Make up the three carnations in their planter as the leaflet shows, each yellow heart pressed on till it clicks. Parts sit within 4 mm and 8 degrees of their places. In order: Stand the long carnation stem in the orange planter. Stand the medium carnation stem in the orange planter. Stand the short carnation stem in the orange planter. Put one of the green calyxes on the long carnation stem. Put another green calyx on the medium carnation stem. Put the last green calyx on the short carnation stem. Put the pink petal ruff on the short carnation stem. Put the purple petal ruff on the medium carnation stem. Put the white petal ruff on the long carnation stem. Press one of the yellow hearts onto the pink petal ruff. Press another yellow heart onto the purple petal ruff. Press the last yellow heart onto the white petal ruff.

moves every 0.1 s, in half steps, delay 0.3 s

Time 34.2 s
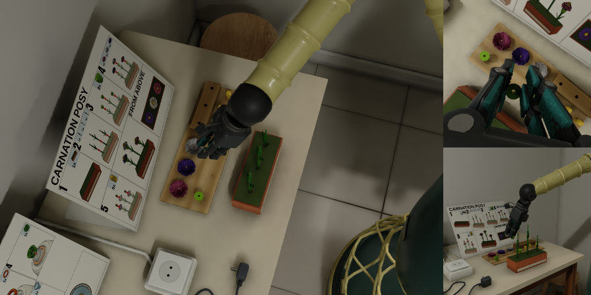C567 R483804388458591498497500600020e591709463

R560422494502528499500e563452475
R568436479502526499500e558454468
R571456467502522499500
R559482461499516498500
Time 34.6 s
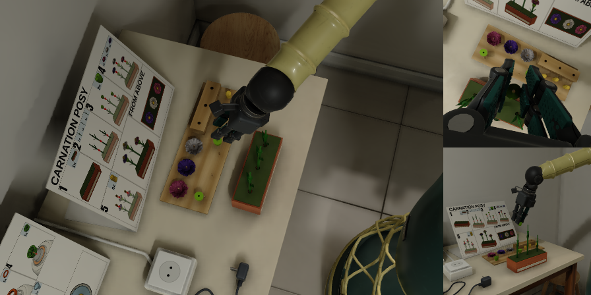C567 R494786389459591508519500598020e605699460

R545498464499512498500e508488485
R525504478e494502501
hold
hold
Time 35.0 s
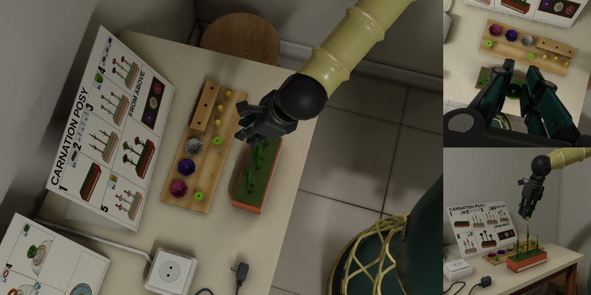C567 R507780382460591513531500595020e613692454

hold
R500510500
R500520500
R500524500
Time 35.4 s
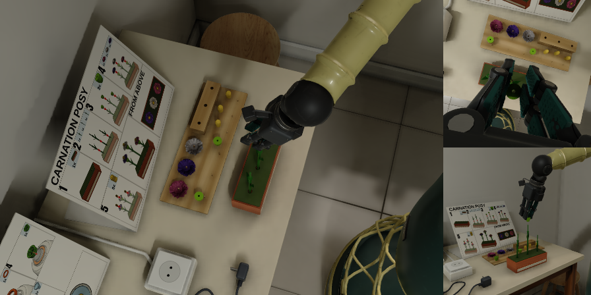C567 R508780381461591514532500595020e612693454

R500522500
R496526506
R495530512e488510508
R496530509e486510507
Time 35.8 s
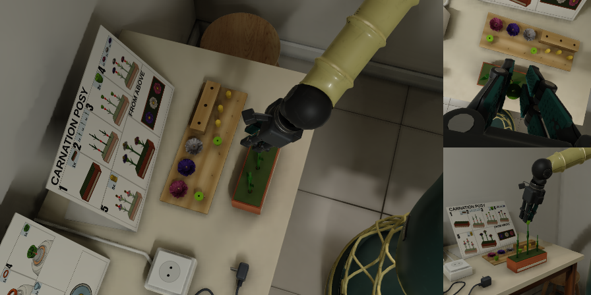C567 R508785381461591514532500595020e611693454

R497526504
R500520500
R502514499
R500508500
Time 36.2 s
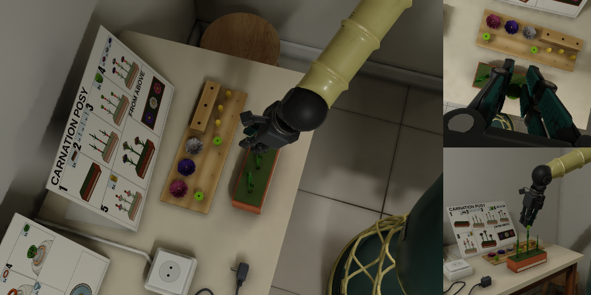C567 R507791383461591514532500595020e608694455

hold
hold
R500502500
R500500500500500500514
hold
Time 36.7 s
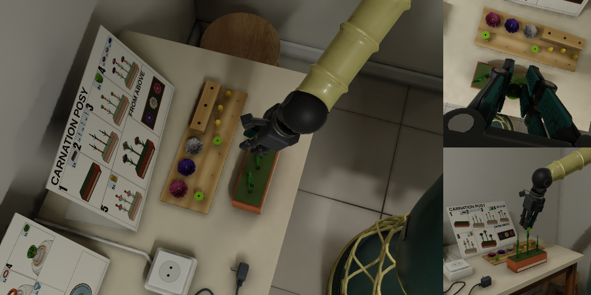C567 R507793383461591514532500595020e608694454

hold
hold
R500496500
R497478499
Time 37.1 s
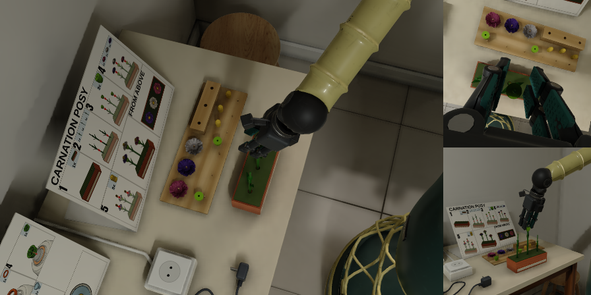C567 R507793383461591514532500595034e608694454

R493460495500502500500e508496498
R478468487e488494486
R460490478500504500500e465494471
R441522467500508500500e437494451
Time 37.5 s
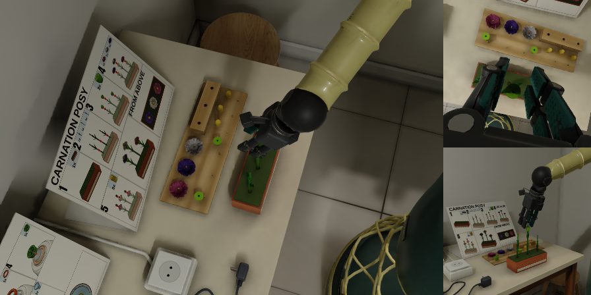C567 R507788383461591514532500595035e609694454

R432548463500510500500e418498440
R430566464501510502500e409502436
R433574465501512502500e411508435
R438578466501512502500e413514434
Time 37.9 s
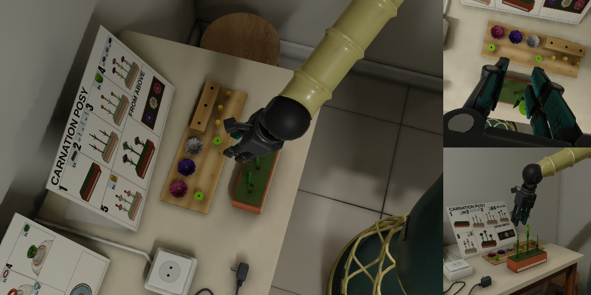C567 R495792377462591516537499593035e597693445

R442582469501512502500e417520437
R448586473499510503500e421524441
R454586476499508503500e426528448
R470574484499506503500e442526460
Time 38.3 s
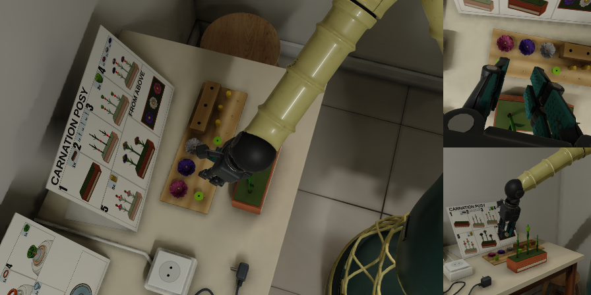C567 R482808369463591520545499589035e577696431

R484558490499504503500e461520472
R494532496
R497510499500500500500
R500500500
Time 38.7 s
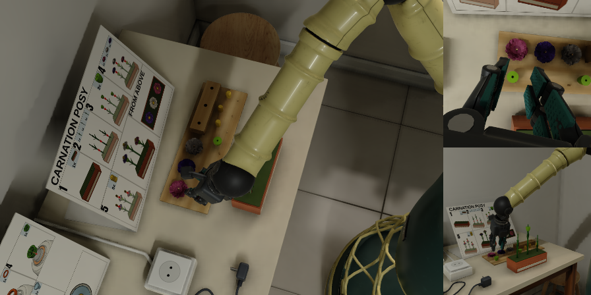C567 R475824366463591522550499587035e565701422

hold
R500502500
R495514503
R490528507498502501500
R487536509
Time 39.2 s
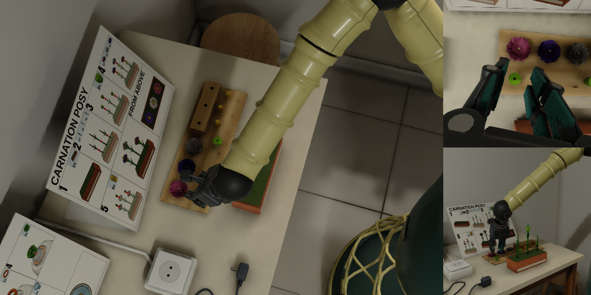C567 R474826366463591522550499587035e564702421

R487534509500500500500
R489524505e484516499
R495514503e490510503
R498506501e495504503
